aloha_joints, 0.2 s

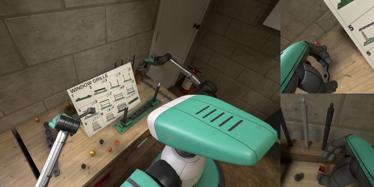R joints 85 72 -60 83 89 -56 32, 645 -401 132, 13 44 -89, 96 -27 1, 36, tips 15 21 125, 24 72 126, 6 71 126, -10 40 66, -21 39 60. L joints 103 71 -74 123 69 -79 52, 524 233 154, 1 -1 -100, -100 1 -1, 40, tips 15 -20 124, 24 -74 126, 6 -74 126, -10 -40 66, -21 -39 60. Torso joints 156. Base. Camera 98 321 815, 41 -57 -71, -71 -69 15
[1.806, 1.236, -1.296, 2.143, 1.208, -1.377, 0.905, 0.41, 0.015, -0.020, 0.124, 0.024, -0.074, 0.126, 0.006, -0.074, 0.126, -0.010, -0.040, 0.066, -0.021, -0.039, 0.060, 1.477, 1.253, -1.040, 1.443, 1.547, -0.983, 0.556, 0.37, 0.015, 0.021, 0.125, 0.024, 0.072, 0.126, 0.006, 0.071, 0.126, -0.010, 0.040, 0.066, -0.021, 0.039, 0.060, 0.156, 0.000, 0.000, 0.000]

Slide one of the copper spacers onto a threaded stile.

[1.806, 1.237, -1.296, 2.144, 1.208, -1.377, 0.905, 0.41, 0.015, -0.020, 0.124, 0.024, -0.074, 0.126, 0.007, -0.075, 0.126, -0.010, -0.040, 0.066, -0.021, -0.038, 0.060, 1.429, 1.227, -1.028, 1.378, 1.632, -0.922, 0.467, 0.30, 0.015, 0.027, 0.123, 0.023, 0.068, 0.125, 0.006, 0.067, 0.124, -0.010, 0.040, 0.065, -0.021, 0.038, 0.059, 0.156, 0.000, 0.000, 0.000]
